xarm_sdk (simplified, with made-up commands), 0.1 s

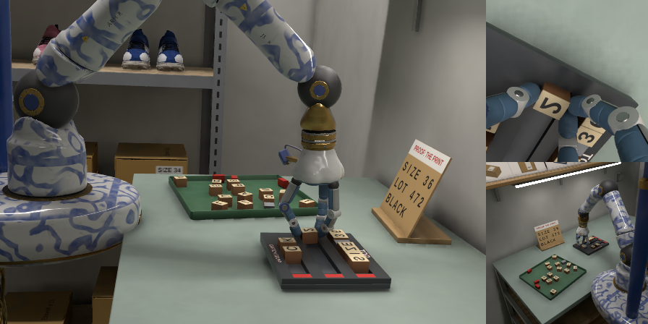R 546 -125 40, 7 3 -100, 100 -2 7, 20, tips 0 -36 147, 8 5 147, -7 5 146. Base. Camera 259 -1115 372, 14 97 -21, 99 -14 5
arm.set_servo_cartesian([546.0, -124.6, 40.4, 176.1, -1.6, 88.8])
arm.set_gripper_position(120)
arm.move_thumb(0.0, -36.1, 146.7)
arm.move_index(7.7, 5.1, 147.0)
arm.move_middle(-7.0, 5.2, 146.5)
base.move(0.0, 0.0, 0.0)

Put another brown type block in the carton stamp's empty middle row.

arm.set_servo_cartesian([548.8, -123.0, 37.1, 179.6, -1.6, 88.6])
arm.set_gripper_position(108)
arm.move_thumb(0.0, -36.5, 147.1)
arm.move_index(5.1, 2.0, 146.5)
arm.move_middle(-7.7, 2.4, 147.9)
base.move(-0.1, 0.1, 0.0)
